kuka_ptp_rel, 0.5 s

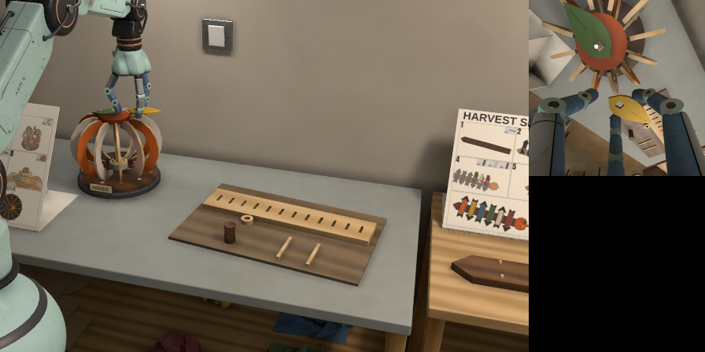R joints 0 43 59 -2 75 72, 621 -9 238, -5 -4 -100, 32 -95 2, 51, tips 0 -39 147, 30 16 149, -25 12 153. Torso joints 307. Base. Camera -774 -700 831, 86 22 -45, 26 -97 3

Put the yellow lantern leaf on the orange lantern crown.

PTP_REL {A1 -6.03, A2 8.44, A3 -18.50, A4 -0.16, A5 10.77, A6 15.04}
GRIP(47.4)
